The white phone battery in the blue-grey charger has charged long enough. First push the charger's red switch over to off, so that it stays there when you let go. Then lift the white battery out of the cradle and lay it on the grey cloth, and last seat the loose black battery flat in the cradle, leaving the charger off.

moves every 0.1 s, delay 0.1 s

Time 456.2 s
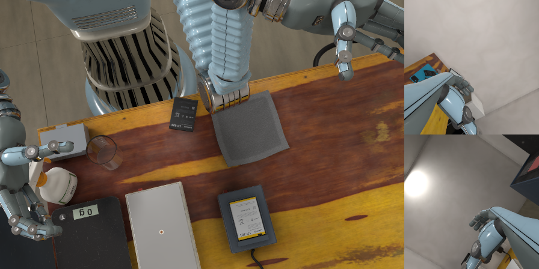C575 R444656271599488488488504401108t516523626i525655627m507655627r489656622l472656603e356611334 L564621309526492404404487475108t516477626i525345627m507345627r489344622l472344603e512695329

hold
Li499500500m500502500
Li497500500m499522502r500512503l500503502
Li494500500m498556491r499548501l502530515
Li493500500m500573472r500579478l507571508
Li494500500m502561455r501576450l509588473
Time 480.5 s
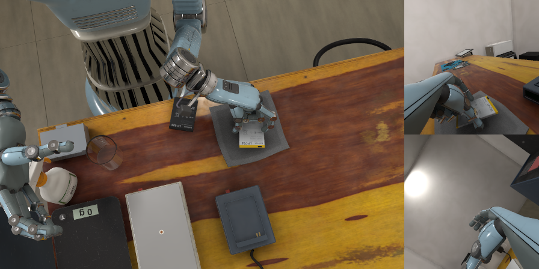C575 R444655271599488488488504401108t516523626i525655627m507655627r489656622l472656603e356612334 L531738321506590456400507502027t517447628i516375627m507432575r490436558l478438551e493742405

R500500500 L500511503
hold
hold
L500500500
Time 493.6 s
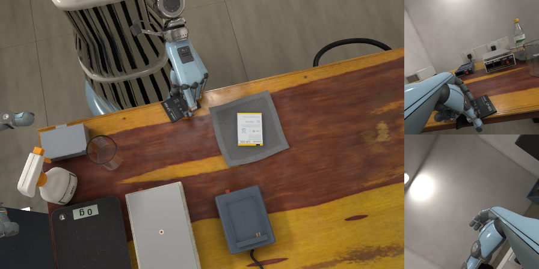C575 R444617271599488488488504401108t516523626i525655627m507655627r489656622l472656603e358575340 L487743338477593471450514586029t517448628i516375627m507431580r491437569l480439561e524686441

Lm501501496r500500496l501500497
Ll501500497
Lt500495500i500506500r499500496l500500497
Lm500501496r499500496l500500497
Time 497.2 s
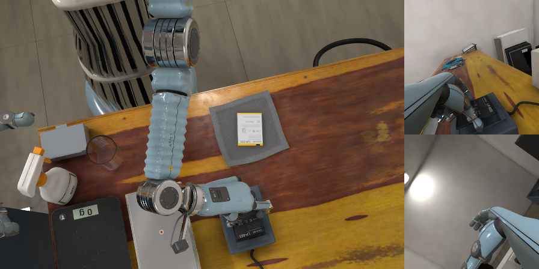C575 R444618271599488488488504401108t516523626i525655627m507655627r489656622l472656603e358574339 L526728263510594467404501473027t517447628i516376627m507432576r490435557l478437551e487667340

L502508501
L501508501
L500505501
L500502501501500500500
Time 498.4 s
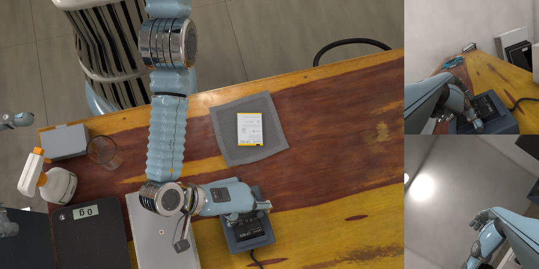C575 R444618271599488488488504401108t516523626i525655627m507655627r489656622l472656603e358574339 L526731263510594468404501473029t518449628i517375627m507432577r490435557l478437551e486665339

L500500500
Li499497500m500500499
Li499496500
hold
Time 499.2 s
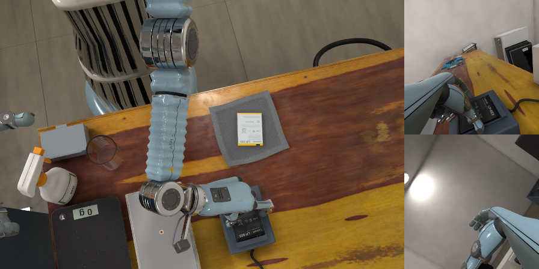C575 R444618271599488488488504401108t516523626i525655627m507655627r489656622l472656603e358574339 L526729263510594468404501473035t517452628i516368627m507432577r491435558l477437551e486667340

L499486504t499507499i500496500m500499503r499501505l503502507
L500479509499503498500t498515500i500485500m500499503r500501508l502501504
L500474514498506497500t498514501i500486500m500499503r499500505l502502506
L501478519497509496500t499510500r499499505
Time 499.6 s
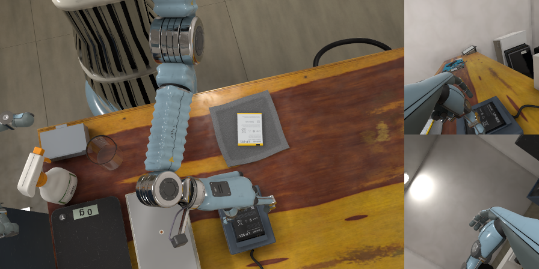C575 R444618271599488488488504401108t516523626i525655627m507655627r489656622l472656603e358574339 L526720267511593466403503477054t516464628i516355628m507431580r491437566l479439558e490678349

L502486523496513495500t500506498r500500503l501501504
L502492525495516494500r500500503l501500502e524534549
L503493525495517493500l501500502
L503494525495517493500r500500502
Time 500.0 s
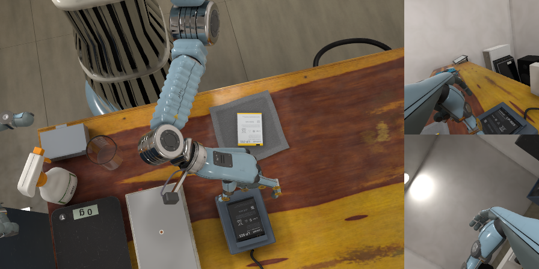C575 R444618271599488488488504401108t516523626i525655627m507655627r489656622l472656603e357575339 L527715277510590458401511499061t516470627i516353627m507431581r491437570l479440562e500692369

L502494525495517493500
L502494525495517493500
L503494524495516494500
L503495520495514495500t500500499
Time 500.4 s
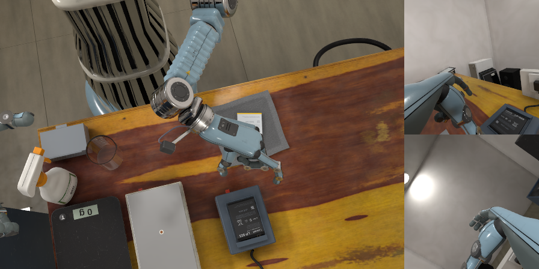C575 R444617271599488488488504401108t516523626i525655627m507655627r489656622l472656603e357574339 L528712288507586449405521523061t516470627i516353627m507431581r491437571l479440563e511697391

L501496515496510496500
L500498508498506498500
L500499503
hold
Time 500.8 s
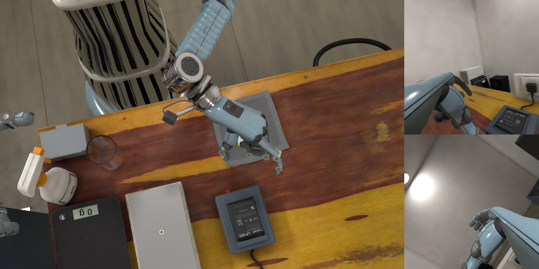C575 R444617271599488488488504401108t516523626i525655627m507655627r489656622l472656603e358574339 L528711292504584445409526532060t516469626i516353627m507431581r491437571l479440563e515697400

hold
hold
hold
hold
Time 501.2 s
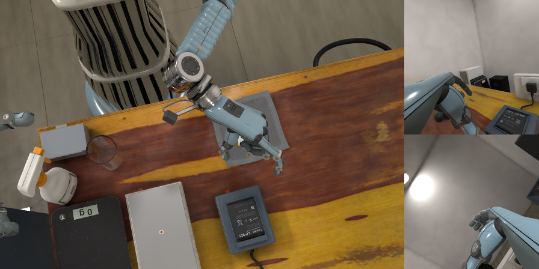C575 R444617271599488488488504401108t516523626i525655627m507655627r489656622l472656603e358574339 L528711292504584445409526532060t516469626i516353627m507431581r491437571l479440563e515697400

L500500500
hold
hold
hold
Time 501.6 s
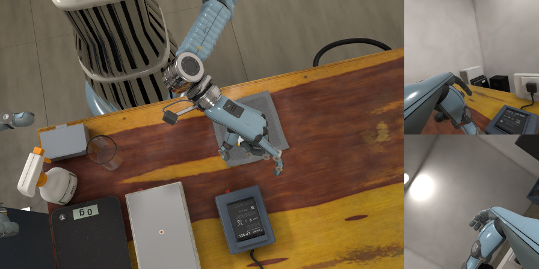C575 R444617271599488488488504401108t516523626i525655627m507655627r489656622l472656603e358574339 L528711292504584445409526532060t516469626i516353627m507431581r491437571l479440563e515697400

done
